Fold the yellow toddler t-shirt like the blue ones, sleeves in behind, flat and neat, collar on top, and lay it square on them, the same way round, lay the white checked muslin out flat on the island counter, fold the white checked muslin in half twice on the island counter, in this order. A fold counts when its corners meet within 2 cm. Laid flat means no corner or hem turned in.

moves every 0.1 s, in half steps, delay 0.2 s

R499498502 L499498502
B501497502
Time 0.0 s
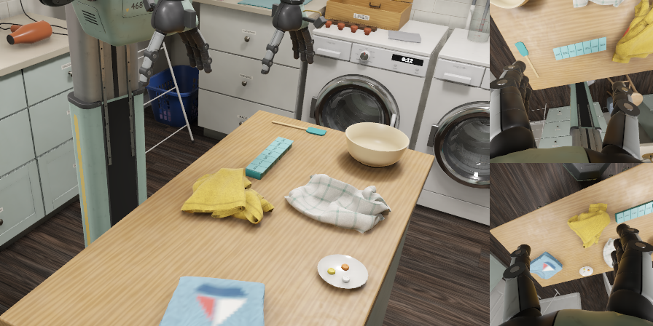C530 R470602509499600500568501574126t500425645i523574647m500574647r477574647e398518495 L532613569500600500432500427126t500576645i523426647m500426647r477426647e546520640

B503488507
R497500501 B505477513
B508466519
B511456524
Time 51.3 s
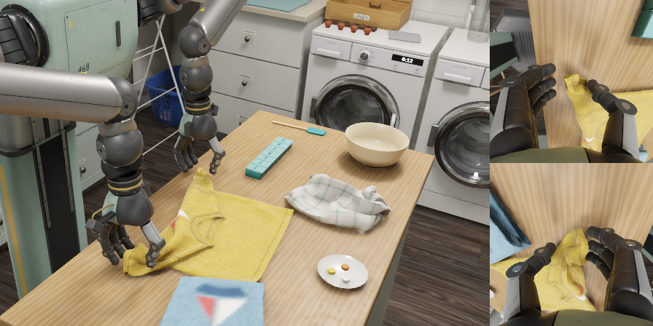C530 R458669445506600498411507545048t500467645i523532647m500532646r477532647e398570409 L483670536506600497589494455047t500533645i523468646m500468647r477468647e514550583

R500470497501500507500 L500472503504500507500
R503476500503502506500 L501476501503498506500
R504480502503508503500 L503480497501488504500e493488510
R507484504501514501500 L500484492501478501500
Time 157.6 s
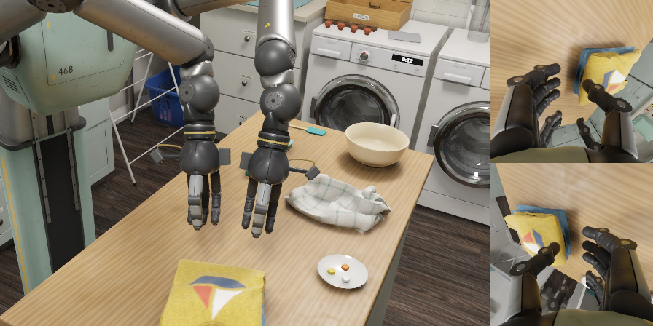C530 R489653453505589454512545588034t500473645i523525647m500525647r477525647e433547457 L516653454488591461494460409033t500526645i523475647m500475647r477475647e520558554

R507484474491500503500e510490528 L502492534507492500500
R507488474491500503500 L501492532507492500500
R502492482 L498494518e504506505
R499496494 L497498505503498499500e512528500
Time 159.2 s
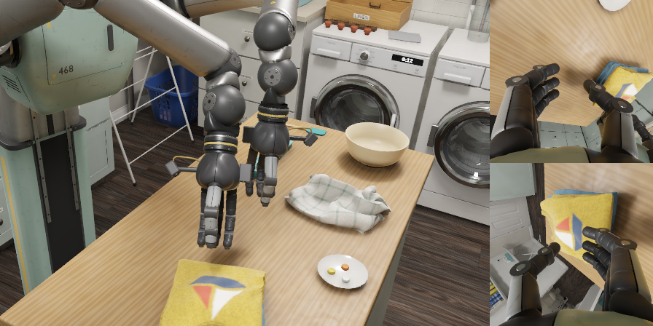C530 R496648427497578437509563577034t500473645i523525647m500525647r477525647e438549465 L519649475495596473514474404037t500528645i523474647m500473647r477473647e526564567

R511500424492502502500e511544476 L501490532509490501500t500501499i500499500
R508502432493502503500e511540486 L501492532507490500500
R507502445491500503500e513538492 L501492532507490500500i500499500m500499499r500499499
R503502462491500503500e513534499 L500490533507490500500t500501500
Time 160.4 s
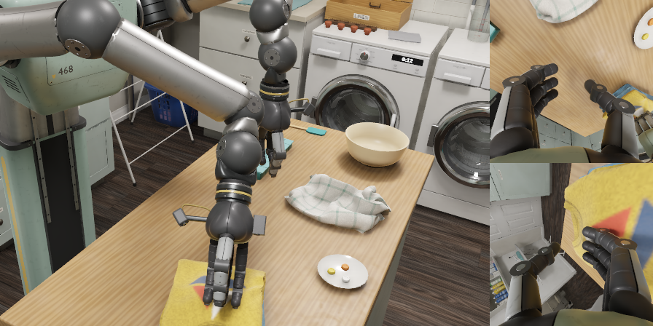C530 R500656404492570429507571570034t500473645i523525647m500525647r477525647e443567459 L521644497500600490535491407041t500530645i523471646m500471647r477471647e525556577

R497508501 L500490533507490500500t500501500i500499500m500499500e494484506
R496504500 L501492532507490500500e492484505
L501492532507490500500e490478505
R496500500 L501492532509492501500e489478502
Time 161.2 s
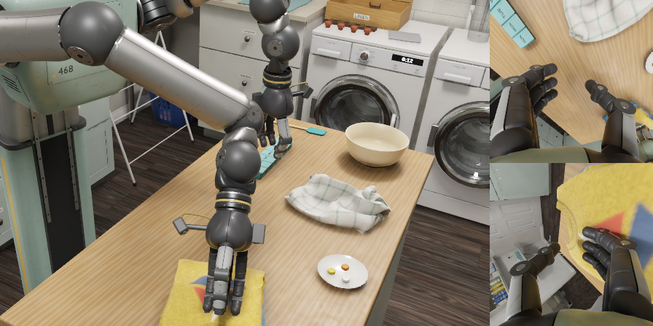C530 R500659404493570429507571570034t500473645i523525647m500525647r477525647e444568459 L523642510500600500547500412043t500531645i523470646m500470647r477471647e522549582

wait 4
R496500500
hold
hold
hold
R496502500
R496506500r500501500
R496506500
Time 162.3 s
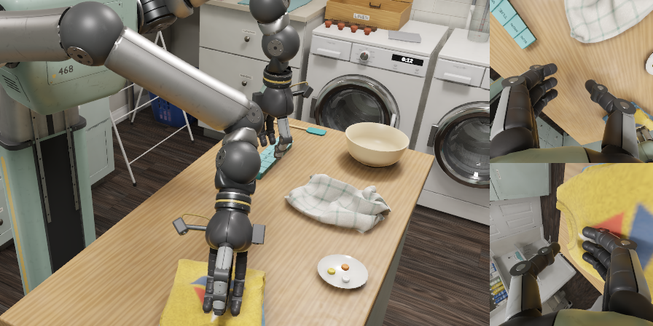C530 R500659404493570429507571570034t500473645i523525647m500525647r477525647e443568458 L523642510500600500547500412043t500531645i523470646m500470647r477471647e522549582

R497504501
Rm500501500r500502500
hold
R496494500
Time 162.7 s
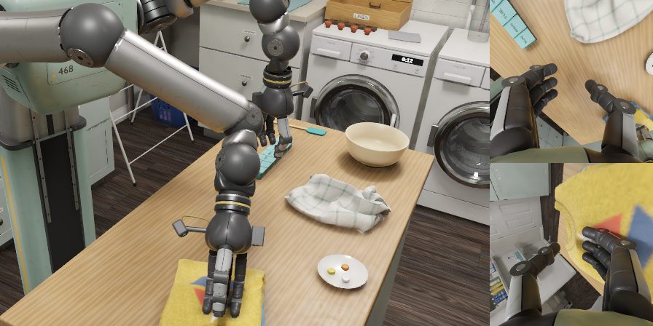C530 R500660404493570429507571570034t500473645i523525647m500524647r477524646e444569459 L523642510500600500547500412043t500531645i523470646m500470647r477471647e522549582

R496486500
R497476501r500502500
R498468503r500502500
R497460505r500501500
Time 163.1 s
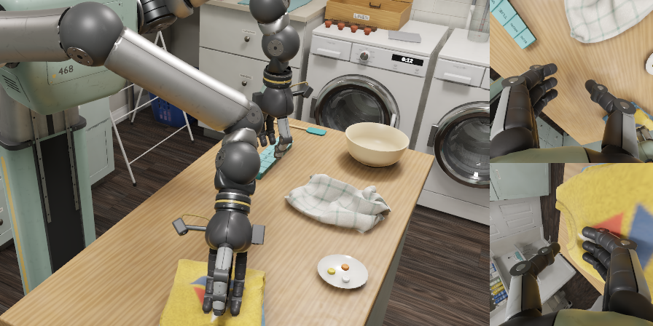C530 R500659404493570429507571570034t500473645i523525647m500525647r477525646e443567458 L523642510500600500547500412043t500531645i523470646m500470647r477471647e522549582

R496460507r500499500
R496466507
R497472505502498501500r500499500
R496478507509492504500
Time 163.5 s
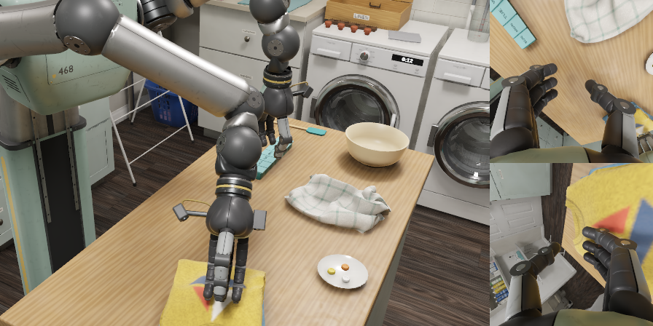C530 R500651405493570429507571570034t500473645i523525647m500525647r477526646e442562459 L523642510500600500547500412043t500531645i523470646m500470647r477471647e522549582

R495484511517486504500t500499500i500501500m500501500r500501500
R494486517520482506500
R494486524520482506500t500498500i500502500m500501500
R494488532520482506500t500499500i500501500m500501500
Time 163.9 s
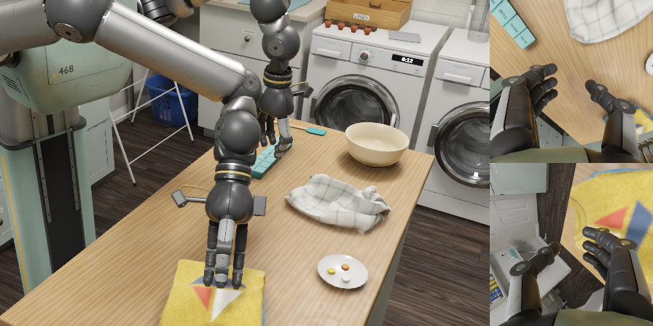C530 R500647408496576435500565576035t500473645i523525647m500526647r477526646e437556455 L523642510500600500547500412043t500531645i523470646m500470647r477471647e522549582

R497490538520482506500t500499500i500501500m500501500r500501500 L497498501
R494488542520482506500t500499500
R493488548520482506500i500501500m500501500r500501500
R493490555520482506500t500499500m500501500
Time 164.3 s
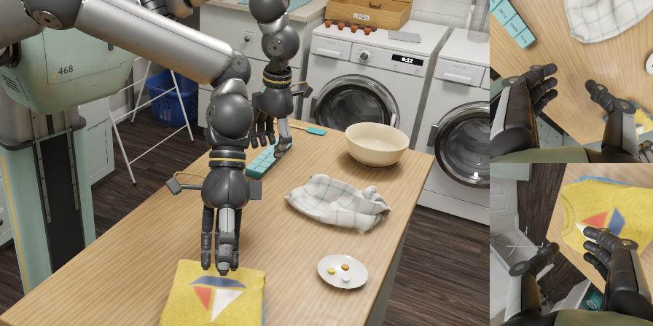C530 R500645415501585447486553584037t500472645i523527647m500527647r477527646e432551452 L523642510500600500547500412043t500531645i523470646m500470647r477471647e522549582

R493492559520482506500t500499500i500501500m500501500r500501500e490484501
R492492564520482506500t500499500i500501500m500501500
R492492568522482507500t500499500i500501500m500501500r500501500
R491494573521482509500t500499500i500501500m500501500r500501500
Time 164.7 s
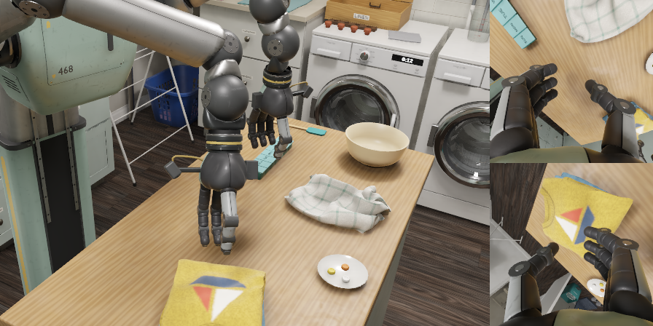C530 R499643428503592461472539588039t500471645i523527647m500527647r477528646e428546451 L523642510500600500547500412043t500531645i523470646m500470647r477471647e522549582

R492494576519482507500t500499500i500501500m500501500r500501500
R493496581520482506500t500498500i500501500m500501500r500501500
R492496586522482507500i500501500m500501500r500501500
R490496589522482507500i500501500m500501500r500501500
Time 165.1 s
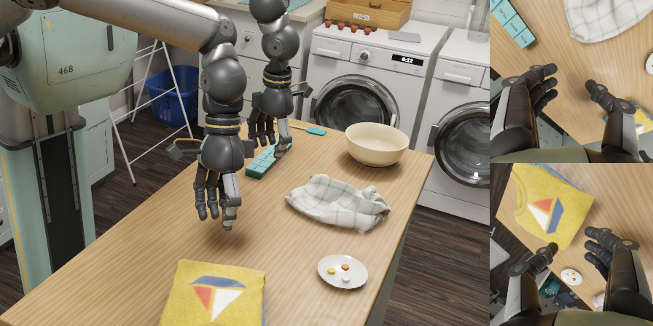C530 R498642445503597475458523587041t500470645i523528647m500528647r477528646e427545451 L523642510500600500547500412043t500531645i523470646m500470647r477471647e522549582

R491498584520482506500i500501500m500501500r500501500
R493498551
R495498518504496500500
hold
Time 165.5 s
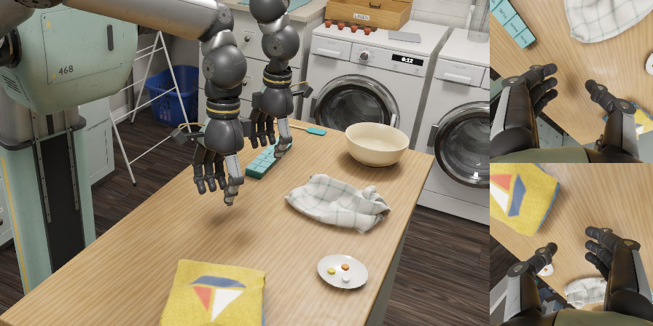C530 R497642463501599490445509583043t500469645i523529647m500529647r477529646e428545452 L523642510500600500547500412043t500531645i523470646m500470647r477471647e522549582

hold
B500500501
B500501510
B501502527
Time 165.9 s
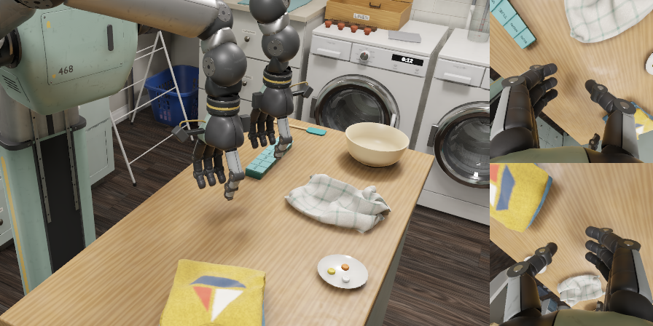C530 R497642464501600491445508583043t500469645i523530647m500530647r477530646e428545452 L523642510500600500547500412043t500531645i523470646m500470647r477471647e522549582

B502502544
B502503555
B502503560
B502503556
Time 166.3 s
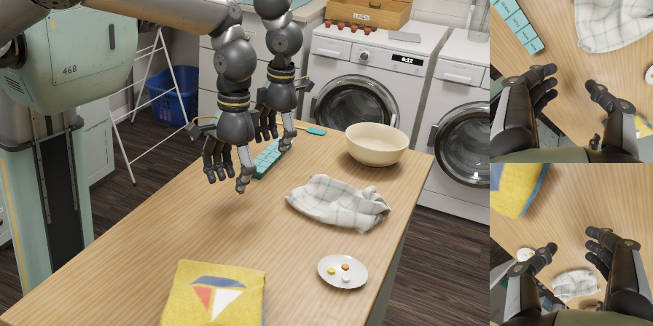C530 R506642475502600491437508577043t500469645i523530647m500530647r477530646e441545457 L527642523500600500556500417043t500531645i523470646m500470647r477471647e519549597

B502502542
B501502527
hold
hold
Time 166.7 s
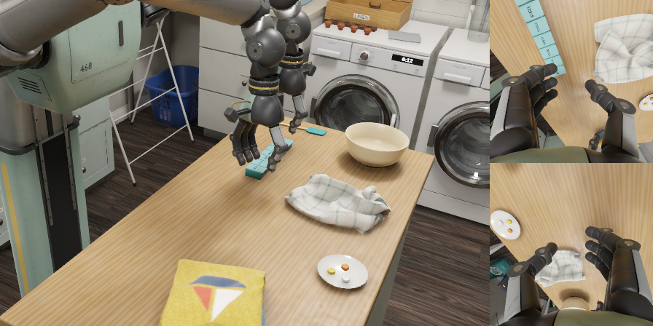C530 R519642494503600491426508567043t500469645i523530647m500530647r477530646e455545465 L532642545500600500568500426043t500531645i523470646m500470647r477471647e514549614

hold
hold
hold
hold
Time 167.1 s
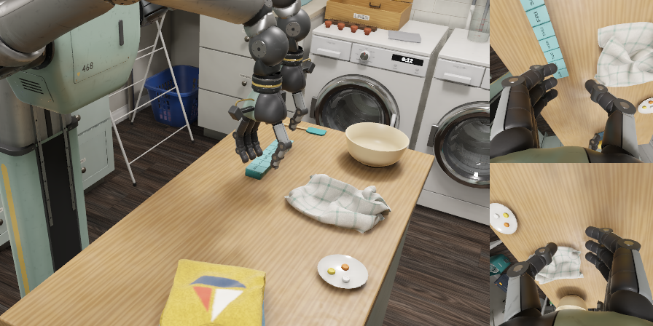C530 R519642494503600491426508566043t500469645i523530647m500530647r477530646e455545465 L532642545500600500568500427043t500531645i523470646m500470647r477471647e514549614

hold
hold
R504510507 L509510498499496499500
R512520516501498499500t500501500i500499500 L519522497499490499500m500501500
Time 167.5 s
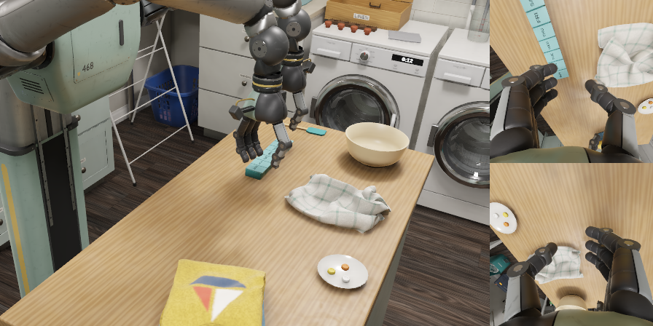C530 R519642494503600491426508566043t500469645i523530647m500530647r477530646e455545465 L532642545500600500568500427043t500531645i523470646m500470647r477471647e514549614

R515526522501496499500m500499500r500499500 L523526498499488499500i500501500
R516526521 L524526497500488497500t500499500r500501500
R513524520500498497500 L523526498500488497500t500497500m500502500r500502500
R512524519t500501500i500499500m500499500r500499500 L521524497497490497500t500499500i500501500m500501500r500501500
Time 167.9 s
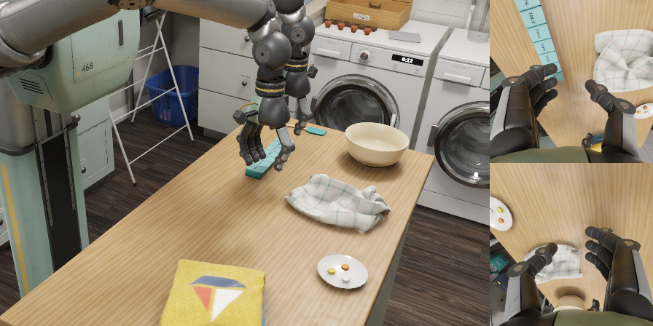C530 R522646498504600492425508565043t500469645i523529647m500529647r477529646e459549468 L537646544501600499573499432042t500531645i523471646m500471647r477471647e516552613

R512524519500496497500m500499500r500499500 L521524497497490497500t500498500i500501500m500502500r500502500
R513524520t500502500i500499500m500498500r500499500 L523524498499488496500t500499500i500501500m500501500r500501500
R515524519501498499500t500504499i500498500r500499500 L523524498499488496500i500501500
R515526519501498499500t500502500 L523524495499490499500i500501500m500501500
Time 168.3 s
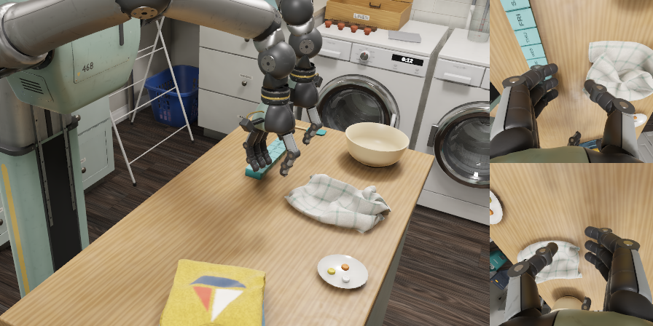C530 R526652502505600492423509563041t500470645i523528647m500528647r477528646e462553472 L543652544503600498578497438039t500529645i523472646m500472647r477472647e517556611

R513524520500498497500i500499500r500499500 L523524495499490499500i500501500
R513524520500496497500i500499500m500499500r500499500 L523524495499488496500t500499500i500501500m500501500r500501500
R513524520r500498500 L520526498499488496500t500498500m500502500r500502500
R513524520501498499500t500501500i500499500m500499500 L523524498497490497500t500494498i500503499m500503499r500503499
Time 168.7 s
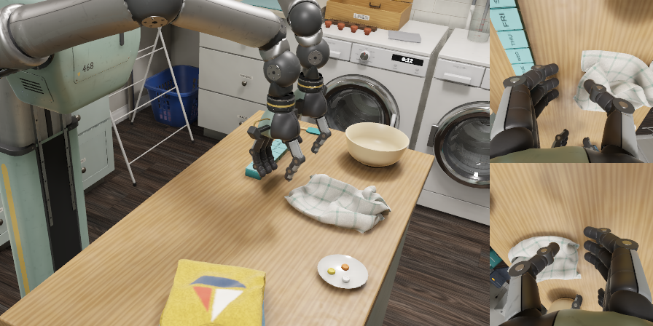C530 R530658507506600492422509562037t500472645i523527647m500527647r477528646e465558477 L549658543504600498583495445038t500529645i523473646m500473647r477473647e519560609

R513524520503496497500 L523524498499490499500t500499500i500500501m500501500r500501500
R515524519i500499500m500499500r500499500 L523524495499488499500i500501500
R513524518500498497500 L523526495499488496500t500500501m500501500r500501500
R511522517500498497500 L521522497499490496500t500501501m500500501r500501500
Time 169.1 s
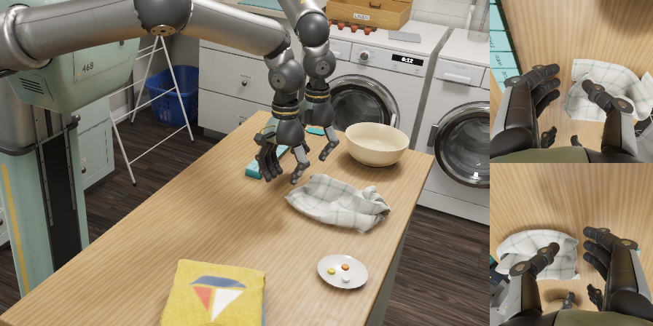C530 R533664512507600494421510560036t500473645i523526647m500526647r477526646e468563482 L554664543506600497588493452033t500526644i523474647m500475646r477475646e521564607

R505512512 L510512499499494499500i500501500m500499500
Lm500499500
L496498498
hold
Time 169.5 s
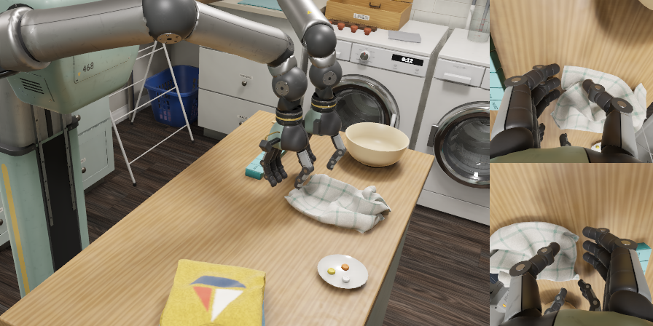C530 R536668515508599494420510560035t500473645i523525647m500525647r477525646e469566484 L558669542508600497590492458034t500527645i523475646m500475647r477475646e522567606

Lm500501500
hold
R500498500
hold
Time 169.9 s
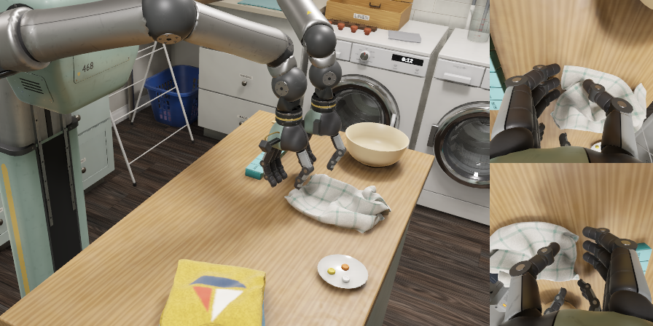C530 R536668515509599494421511560035t500473645i523525647m500525647r477525646e469566484 L558669542508600496590491458035t500527645i523475646m500475647r477475646e522567606

hold
hold
R499508499501510501500 L499506499501500501500t500499500i500501500
R503518497503520503500e510536508 L501516499503500503500t500498500m500501500r500501500
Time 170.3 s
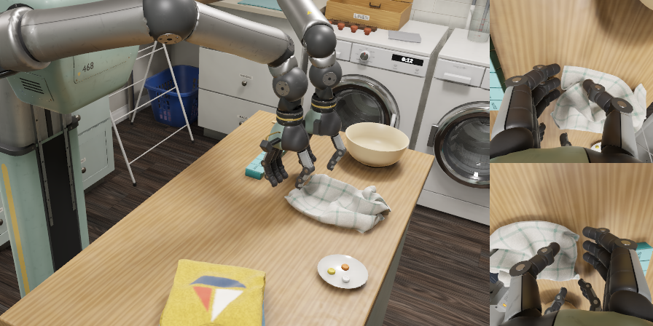C530 R536668515509599494420511560035t500473645i523525647m500525647r477525646e469566485 L558669542508600496590492458034t500527645i523475646m500475647r477475646e522567606

R504522499503524503500e511544509 L501520499501500504500t500496499m500502500
R503522497503524503500e508534512 L501518499501500504500t500498500i500501500
R500518497503524503500e506528513 L500514500504500504500t500497499r500501500
R499514499504522502500 L497510500504500504500t500501500i500501500
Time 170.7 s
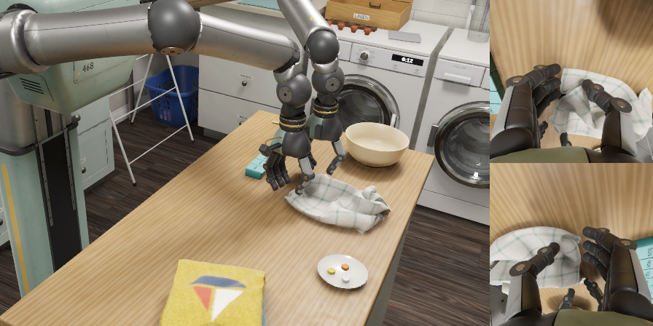C530 R537673514505600495431507572035t500473645i523525647m500525647r477525646e471573486 L559673542505600498591495458030t500525645i523476646m500477647r477476646e522569603

R497512500503514500500 L499508499t500501500
R497512497 L497508500t500501500
R497510500 L497508500
R497508500500500500500 L497506500
